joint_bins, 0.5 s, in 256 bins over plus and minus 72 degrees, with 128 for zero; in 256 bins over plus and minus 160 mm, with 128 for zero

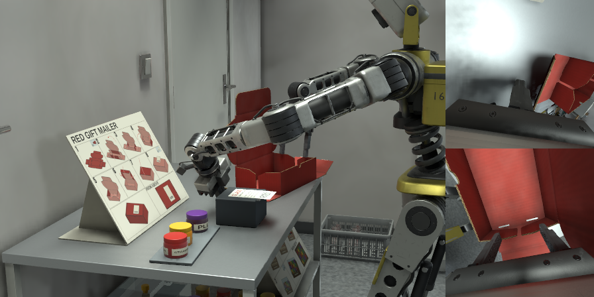R joints 85 41 -99 99 87 -70 -26, 453 -144 904, 3 14 -99, 100 -9 2, 80. L joints 62 50 -79 65 113 -71 -1, 490 279 840, -6 -53 -84, -6 -84 54, 0. Torso joints 444. Base. Camera -384 1810 1355, 49 -85 -20, -87 -49 -2

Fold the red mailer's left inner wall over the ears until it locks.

128 128 128 128 128 128 128 186 126 125 129 138 135 135 135 1 129 128 128 128
